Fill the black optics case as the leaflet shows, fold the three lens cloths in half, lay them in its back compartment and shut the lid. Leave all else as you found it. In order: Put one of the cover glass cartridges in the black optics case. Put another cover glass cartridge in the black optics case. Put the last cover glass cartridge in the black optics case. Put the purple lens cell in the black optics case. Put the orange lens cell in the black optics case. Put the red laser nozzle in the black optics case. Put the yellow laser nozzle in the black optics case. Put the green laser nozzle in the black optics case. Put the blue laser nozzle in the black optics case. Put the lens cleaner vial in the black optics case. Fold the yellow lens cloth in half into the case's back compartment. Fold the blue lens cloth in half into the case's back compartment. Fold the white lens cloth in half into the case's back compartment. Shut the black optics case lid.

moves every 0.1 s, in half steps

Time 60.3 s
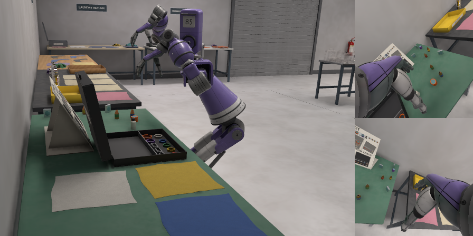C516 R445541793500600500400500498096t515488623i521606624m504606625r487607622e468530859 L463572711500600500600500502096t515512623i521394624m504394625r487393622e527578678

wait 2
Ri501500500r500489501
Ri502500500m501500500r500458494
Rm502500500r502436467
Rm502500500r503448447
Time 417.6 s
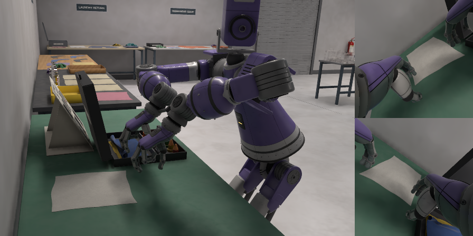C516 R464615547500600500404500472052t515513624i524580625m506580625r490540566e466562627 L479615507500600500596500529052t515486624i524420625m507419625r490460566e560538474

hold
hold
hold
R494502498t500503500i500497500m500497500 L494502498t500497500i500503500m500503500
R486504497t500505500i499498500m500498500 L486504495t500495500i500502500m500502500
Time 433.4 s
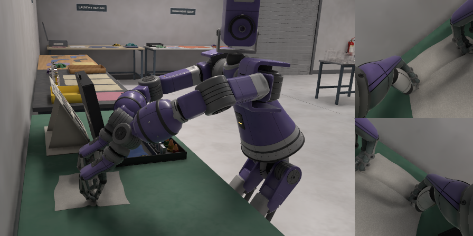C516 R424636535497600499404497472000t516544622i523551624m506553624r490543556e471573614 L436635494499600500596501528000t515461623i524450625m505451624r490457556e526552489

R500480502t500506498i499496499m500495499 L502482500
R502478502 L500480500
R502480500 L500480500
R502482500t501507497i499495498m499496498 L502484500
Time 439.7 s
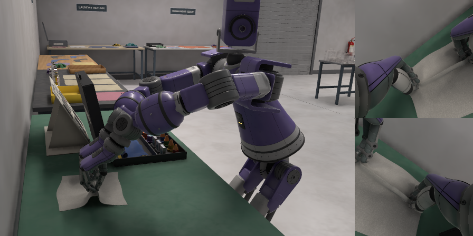C516 R425637534499600500404499472000t515537625i524550625m504548625r490541559e472574612 L437629494499600500596501528000t515461623i524450625m505451624r490457556e527548488

Rr500501498
Rr500501498
hold
Rr500501499
Rr500501499
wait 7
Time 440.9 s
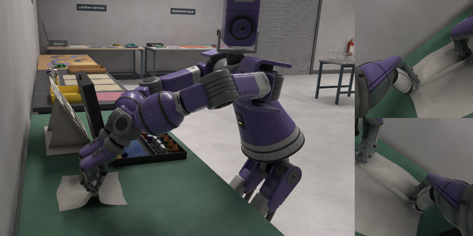C516 R425637534499600500404499472000t515537625i524550625m504548625r490543556e472574612 L437629494499600500596501528000t515461623i524450625m505451624r490457556e527548488

R500496500 L500498500
R500490500 L500496500
R500482500 L500494500
R500474500 L500492500
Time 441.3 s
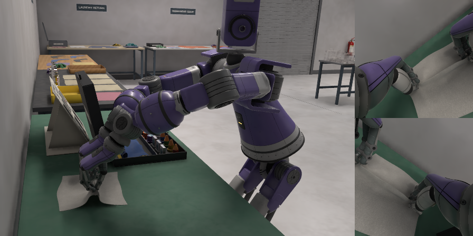C516 R425634534499600500404499472000t515537625i524550625m504548625r490543556e472573613 L437628494499600500596501528000t515461623i524450625m505451624r490457556e528548488

R500468498 L500488500
R500464500 L500486500
R500466500500500498500 L500488500500500498500
R500470500 L500490502
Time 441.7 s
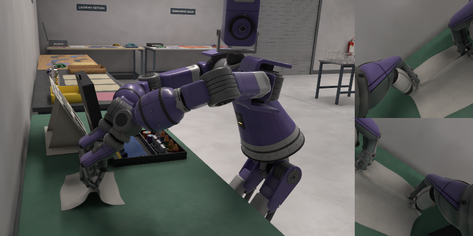C516 R425627534500600500404500472000t515537625i524550625m504548625r490543556e471570614 L437625494500600500596500528000t515461623i524450625m505451624r490457556e528546488

R500478500 L500494502
R500486500 L500496500
R500492500
hold
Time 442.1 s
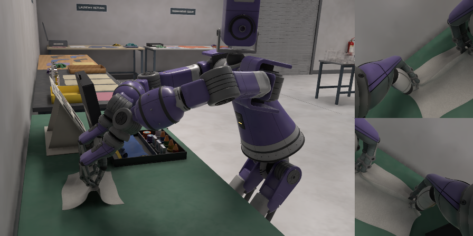C516 R425624534500600500404500472000t515537625i524550625m504548625r490543556e470568614 L437624494500600500596500528000t515461623i524450625m505451624r490457556e528546488

hold
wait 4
R502494500 L502494502
R504488500 L504486502
R506480502 L506478502
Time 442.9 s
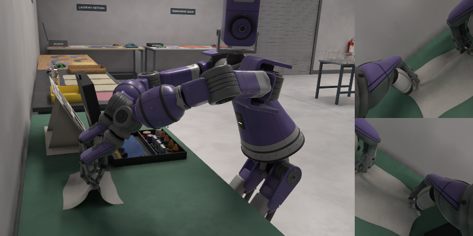C516 R426623534500600500404500472000t515537625i524550625m504548625r490543556e470568614 L437622494500600500596500528000t515461623i524450625m505451624r490457556e529545487

R508474502 L506472502502500500500
R508466504e494476506 L508464504
R510460504 L510460504
R510458504 L512458506
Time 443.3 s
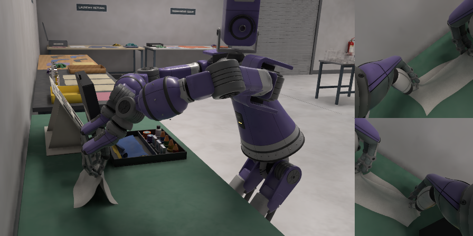C516 R428615535500600500404500472000t515537625i524550625m504548625r490543556e469563616 L439615495500600500596500528000t515461623i524450625m505451624r490457556e531541486

R512460506 L514458505
R514460505 L516460505
R518464505 L520464507
R520464507 L524464509
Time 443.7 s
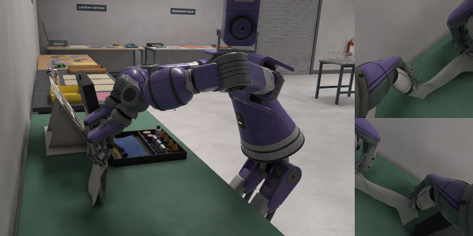C516 R431607536500600500404500472000t515537625i524550625m504548625r490543556e468560618 L443606497500600500596500528000t515461623i524450625m505451624r490457556e536535484

R522466509502498500500 L526468511500498498500
R526470511 L530472511
R528470511500498500500e495478516 L532472511500498500500
R530470511500498498500 L534474513500498500500
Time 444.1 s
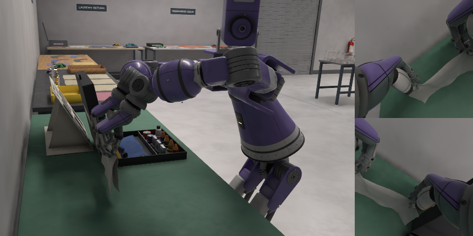C516 R437600538499600500404499471000t515537625i524550625m504548625r490543556e467556621 L450600499500600500596500530000t515461623i524450625m505451624r490457556e541531482

R530472511500498498500 L534474513
R530472511500496500500 L532472513500498500500
R530476513 L532476513
R532478513 L535478515502498498500
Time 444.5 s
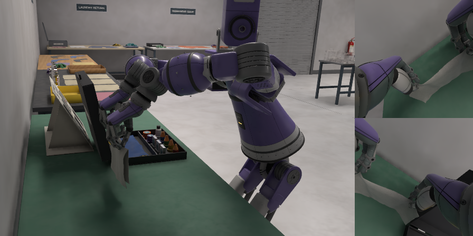C516 R444595541499600500405499469000t515537625i524550625m504548625r490543556e466553624 L457595502499600500595500531000t515461623i524450625m505451624r490457556e548528481

R535482515500498498500 L537482517502498498500e526496491
R537486519 L539486519500498498500e528500489
R537488519502498500500 L537488519500498500500
R537492519502498500500 L539492519500498500500
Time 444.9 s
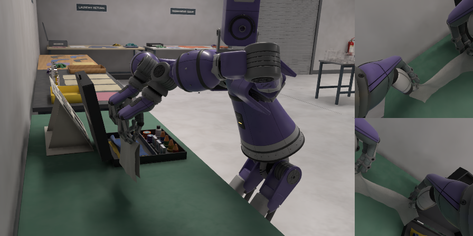C516 R451592545499600500405500468000t515537625i524550625m504548625r490543556e466551628 L465592506500600500595500532000t515461623i524450625m505451624r490457556e553528479

R537492519 L539492519
R539494519500498498500 L541492521500498498500
R537494519 L539492521
R533494517500498500500e499492514 L535494517500498500500
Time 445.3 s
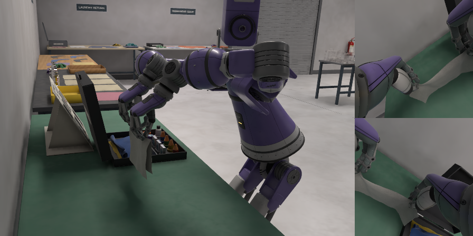C516 R459590549500600500406500466000t515537625i524550625m504548625r490543556e465551630 L474590510500600500594500534000t516461623i524450625m505451624r490457556e559527477

R526494513e500488506 L529494515500498500500
R520496509502498500500 L520496511
R514498507 L514498507
hold
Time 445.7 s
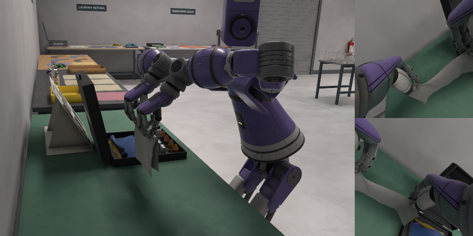C516 R463589551500600500406500465000t515537625i524550625m504548625r490543556e465550632 L478589512500600500594500534000t516461623i524450625m505451624r490457556e562527477

R502500502 L502500502
hold
hold
hold
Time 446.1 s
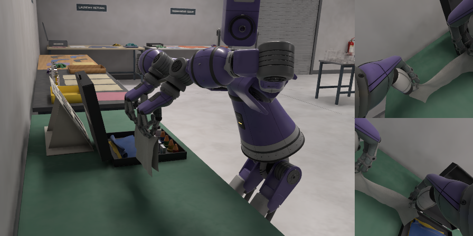C516 R463589551500600500406500465000t515537625i524550625m504548625r490543556e465550632 L478589512500600500594500534000t516461623i524450625m505451624r490457556e562527477

hold
hold
hold
hold
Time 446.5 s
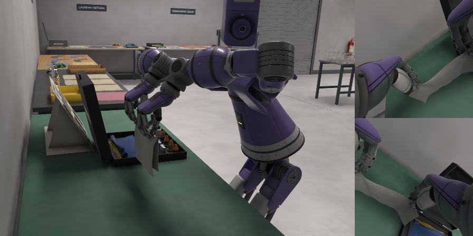C516 R463589551500600501406500465000t515537625i524550625m504548625r490543556e465550632 L478589512500600500594500534000t516461623i524450625m505451624r490457556e562527477

hold
hold
hold
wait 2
B499497500
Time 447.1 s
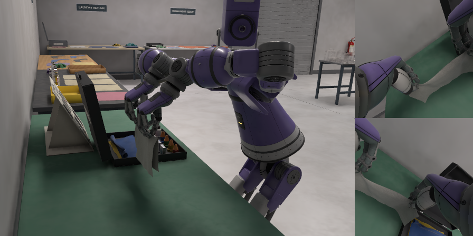C516 R463589551500600501406500465000t515537625i524550625m504548625r490543556e465550632 L478589512500600500594500534000t516461623i524450625m505451624r490457556e562527477

B498493500
B497488500
B496484500
B495480500
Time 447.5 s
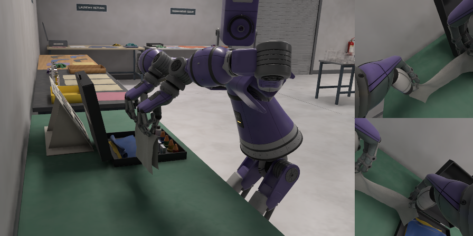C516 R463589556500600501406500465000t515537625i524550625m504548625r490543556e465550636 L477589518500600500594500534000t516461623i524450625m505451624r490457556e561527481

B495476500
B494473500
B493469500
B492467500
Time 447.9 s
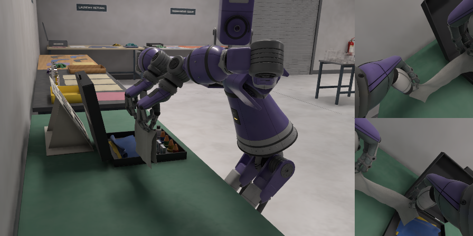C516 R461589569500600501406500465000t515537625i524550625m504548625r490543556e463550648 L475589530500600500594500534000t516461623i524450625m505451624r490457556e560527493

B491465500
B491463500
B491463500
B491462500
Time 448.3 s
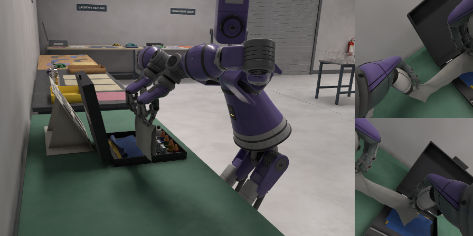C516 R459589585500600501406500465000t515537625i524550625m504548625r490543556e462550664 L474589546500600500594500534000t516461623i524450625m505451624r490457556e558527509

B491461500
B491462500
B491463500
B491464500
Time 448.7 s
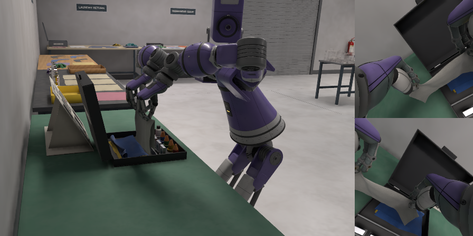C516 R457589601500600500406500465000t515537625i524550625m504548625r490543556e460550680 L472589563500600500594500534000t516461623i524450625m505451624r490457556e556527525

B492467500
B493469500
B493472500
B494475500
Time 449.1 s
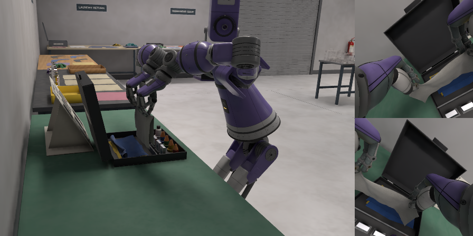C516 R456589615500600500406500465000t515537625i524550625m504548625r490543556e458550694 L470589576500600500594500534000t516461623i524450625m505451624r490457556e554527539

B495479500
B496482500
B497487500
B498491500
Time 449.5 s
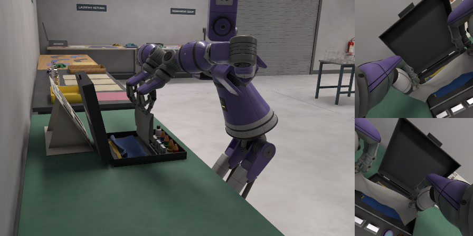C516 R455589622500600500406500465000t515537625i524550625m504548625r490543556e457550702 L469589583500600500594500534000t516461623i524450625m505451624r490457556e553527547

hold
hold
hold
hold
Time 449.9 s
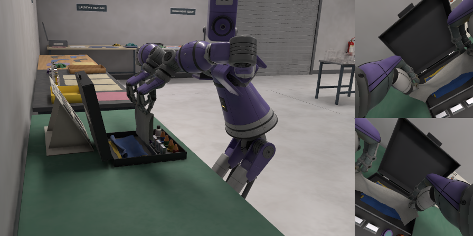C516 R455589622500600501406500465000t515537625i524550625m504548625r490543556e457550703 L469589583500600500594500534000t516461623i524450625m505451624r490457556e553527548

hold
hold
hold
hold
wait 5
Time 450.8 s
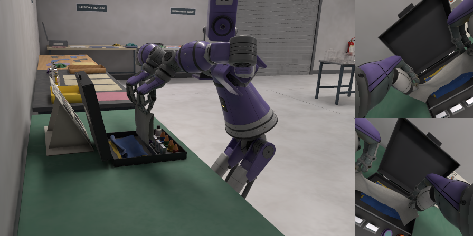C516 R455589622500600501406500465000t515537625i524550625m504548625r490543556e457550703 L469589583500600500594500534000t516461623i524450625m505451624r490457556e553527548

R500502502500498500500 L500502504500502500500
R500506504500496500500 L500504508
R500510508500494500500 L500508512500504500500
R498512512500492500500 L501510514500506500500
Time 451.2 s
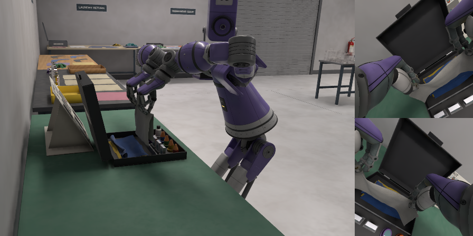C516 R455591623500600501407500462000t515537625i524550625m504548625r490543556e457550705 L469590585500600500595500532000t515461623i524450625m505451624r490457556e552527548

R499514514500488500500 L501512518500508500500
R501516514500488500500 L501514522500510500500
R501518516500488500500 L501516524500510500500
R499518516498488500500 L501518522500510500500
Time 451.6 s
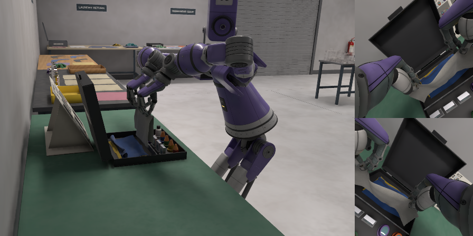C516 R455594627499600500411500454000t515537625i524550625m504548625r490543556e456553710 L469594590500600500597500526000t515461623i524450625m505451624r490457556e550527549

R499518516498486498500 L501518520500510500500
R499518516500486498500 L501518516500506500500
R499518516500486500500 L502522510500504500500
R501518514500488500500 L502526504
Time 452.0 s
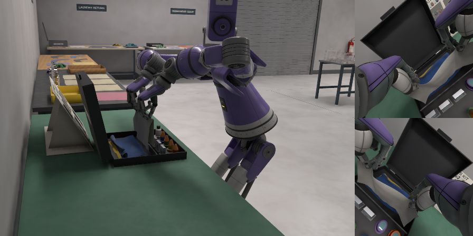C516 R454598630500600500416500445000t515537625i524550625m504548625r490543556e457556717 L470598593500600500598500521000t515461623i524450625m505451624r490457556e548528549

R500522510500492500500 L500526500
R500528508500494500500 L496526498
R500530504 L488522494
R500532502 L484520493
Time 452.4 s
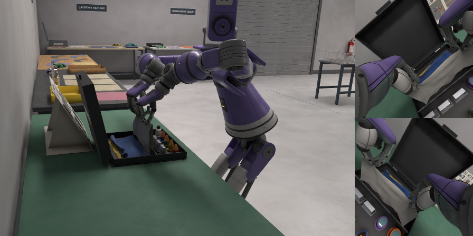C516 R454604631500600500418500442000t516537625i524550625m504548625r490543556e457559720 L468603592500600500598500521000t515461623i524450625m505451624r490457556e546530549

R494530496 L484520493
R486526495e500508500 L484520495
R482526495e500506498 L484522495
R480526493 L486522495500500502500
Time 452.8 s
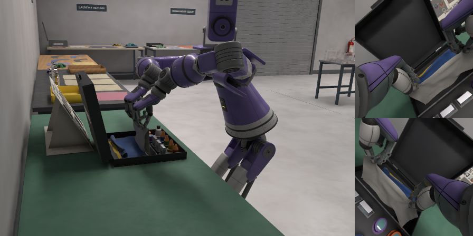C516 R451610630500600500418500442000t516537625i524550625m504548625r490543556e457562719 L465608591500600500598500521000t515461623i524450625m505451624r490457556e542532549

R480526493 L484520493
R482526493498500502500 L482518493500500504500
R480526493 L482520493
R478524493498500502500 L482520493498500504500
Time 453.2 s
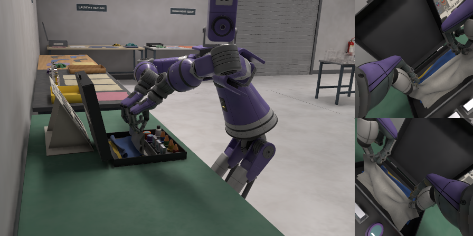C516 R447616628499600499418499442000t516537625i524550625m504548625r490543556e458565719 L461612589498600500598502521000t515461623i524450625m505451624r490457556e540534550

R480520493498500504500 L484516495
R482516495 L486514495
R488512496498500502500 L490510496500500502500
R492508496 L494506496
